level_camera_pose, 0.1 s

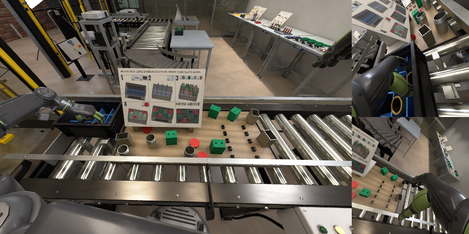R 356 122 245, 0 100 0, 18 0 98, 96, tips 15 -12 123, 21 106 124, 4 106 125, -13 107 122, -28 104 102. L -447 497 411, 0 100 0, -96 0 -28, 54, tips 15 -12 125, 24 -81 125, 6 -81 126, -10 -39 63, -22 -40 57. Base. Head 10 47. Camera 559, 0 73 68, 100 0 0
R589531311500600500518500598096t500500500i500500500m500500500r500500500l500500500 L388624353500600500404500472054t500500500i500500500m500500500r500500500l500500500 B500500500 E500500

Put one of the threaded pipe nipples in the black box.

L388624353500600500404500472053r500499503l501501502
